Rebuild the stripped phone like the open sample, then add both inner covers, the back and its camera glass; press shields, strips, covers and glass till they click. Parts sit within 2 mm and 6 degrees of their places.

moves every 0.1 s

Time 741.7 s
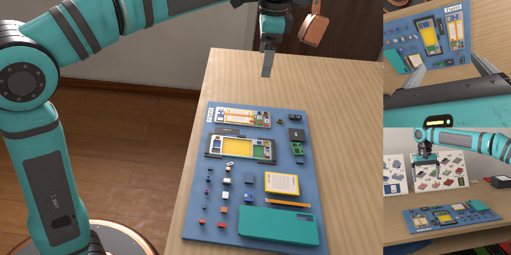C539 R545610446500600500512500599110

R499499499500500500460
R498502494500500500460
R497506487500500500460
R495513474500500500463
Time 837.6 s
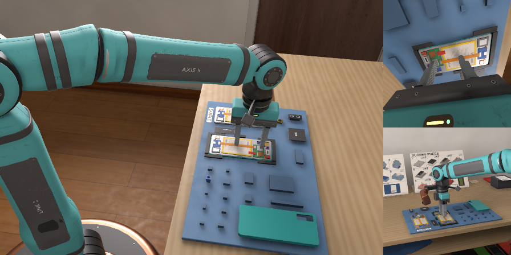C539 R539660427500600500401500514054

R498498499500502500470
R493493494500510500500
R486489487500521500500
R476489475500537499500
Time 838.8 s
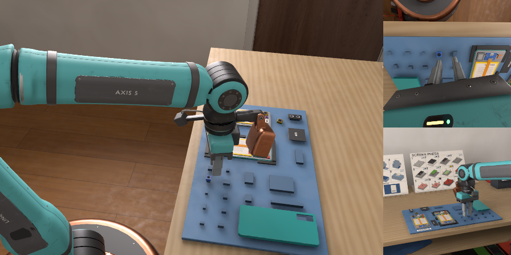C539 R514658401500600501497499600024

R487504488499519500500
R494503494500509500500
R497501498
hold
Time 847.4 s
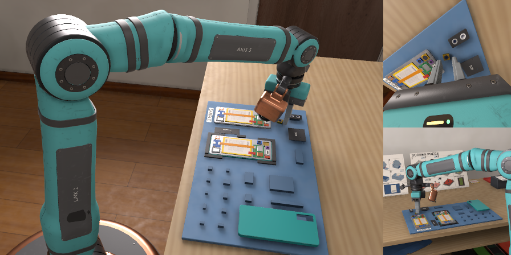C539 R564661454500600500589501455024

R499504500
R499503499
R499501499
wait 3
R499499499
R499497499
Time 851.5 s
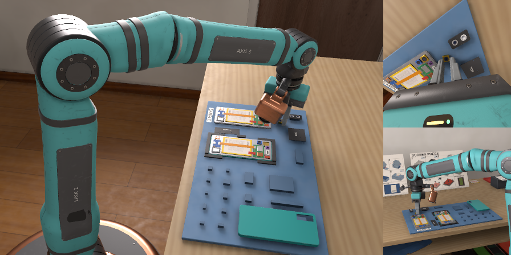C539 R564662454500600500590500456015

R499499499500500500497
hold
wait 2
R499493500
R498488499500499500500
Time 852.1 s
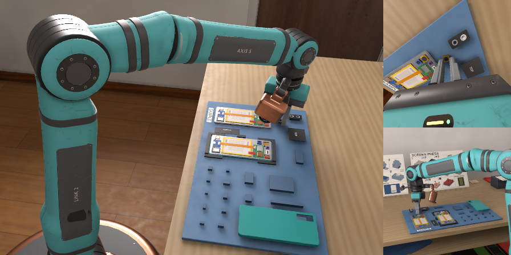C539 R564662454500600500590500456014

R497484495500491500500
R495483491500481500500
R492487484500465500500
R489492478500451500500
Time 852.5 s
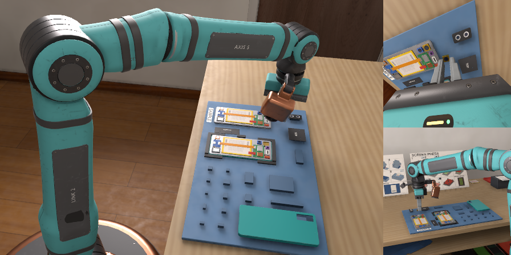C539 R563657451500600500597500474014

R487497474500442500500
R487499473500439500500
R486499473500438500500
R487499472500438500500
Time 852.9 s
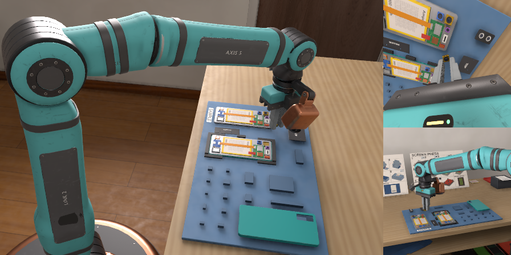C539 R559657442500600500587500549014

R486498472500438500500
R487499473500439499500
R488501476500446499500
R490504480500455500500
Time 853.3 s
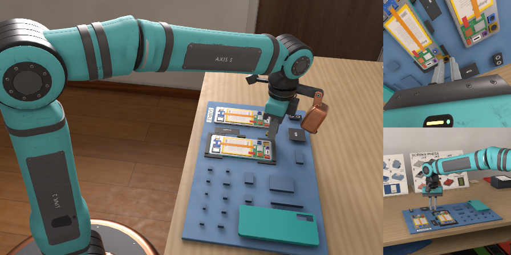C539 R555657433500600500537500593014

R493505486500469500500
R495505492500481500500
R497503496
hold
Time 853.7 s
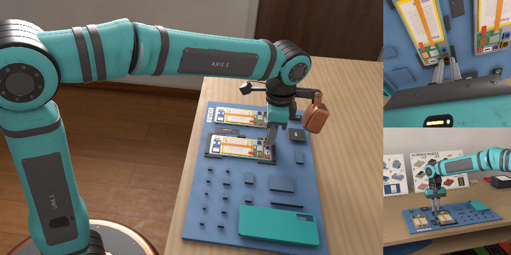C539 R553659431500600500515500599014

hold
hold
R499502499
R499505499
R499506499
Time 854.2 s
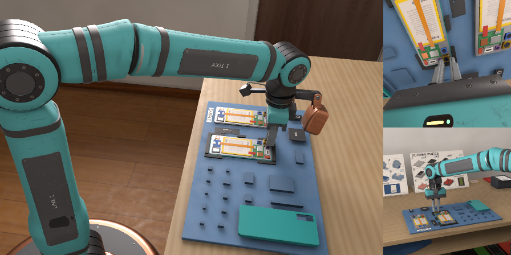C539 R553660430500600500515500599014

R499504499
R499502499
hold
hold
hold
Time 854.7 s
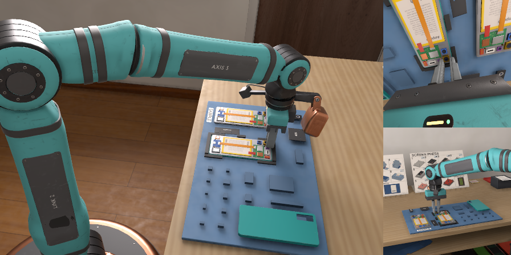C539 R553662430500600500515500599014

R499499499500500500540
R499499499500500500540
R499499499500500500540
R499499500500500500540
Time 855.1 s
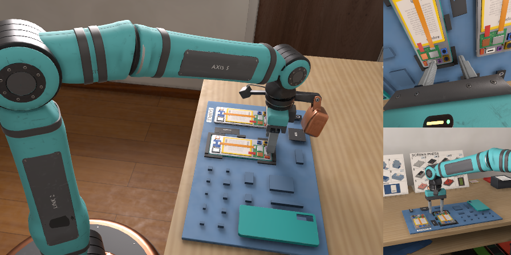C539 R553662430500600500515500599064

R499499500500500500529
hold
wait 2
R499496499
R499491499
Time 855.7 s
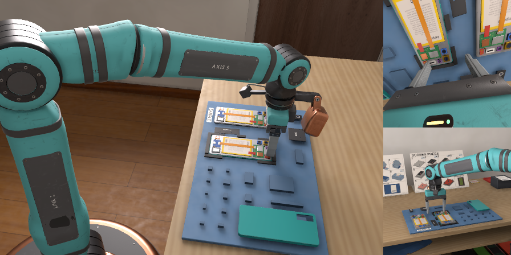C539 R553661430500600500515500599083

R496487501500494500500
R490485504500485500500
R481488509500471500500
R472492513501455500500
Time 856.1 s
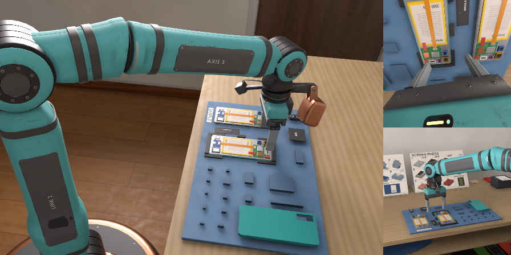C539 R550657432500600500494500600083

R465496517501443500500
R461498519501437500500
R460499520500435500500
R460499520500435500500
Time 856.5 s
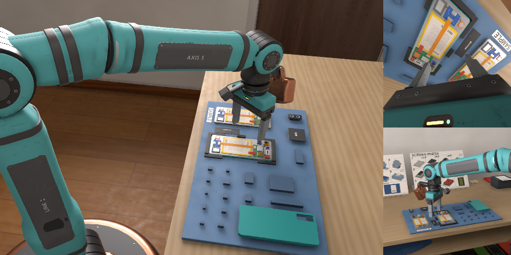C539 R537657439500600499429500571083

R463501518500439500500
R468503516501447500500
R476505512501460501500
R484506507501474501500
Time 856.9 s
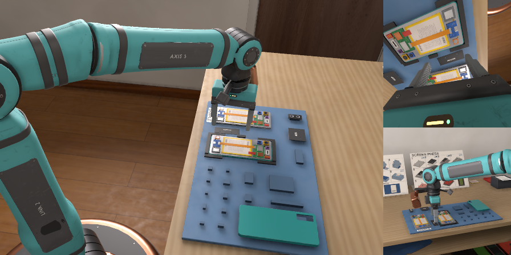C539 R527658444500600500402500519083

R491505504500486501500
hold
hold
hold
hold
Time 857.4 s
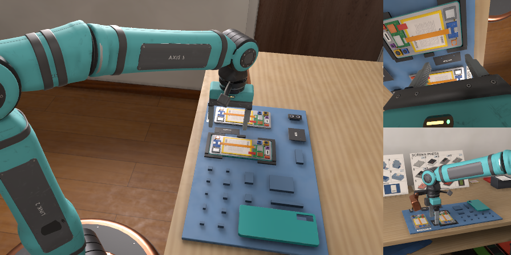C539 R526660445499600500401500511083

R499503499
R499507499
R499510500
R499508500
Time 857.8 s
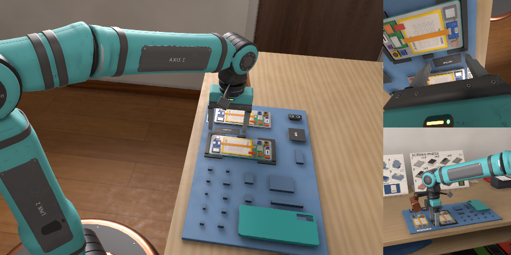C539 R526662445499600500401500511083

R499506500
hold
R499502499
R499500499
hold
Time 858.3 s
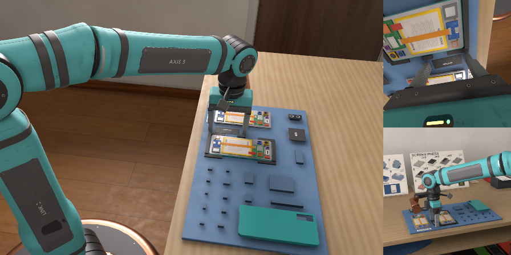C539 R526664445500600500401500511083

hold
R499499499500500500497
hold
R499499499500500500497
hold
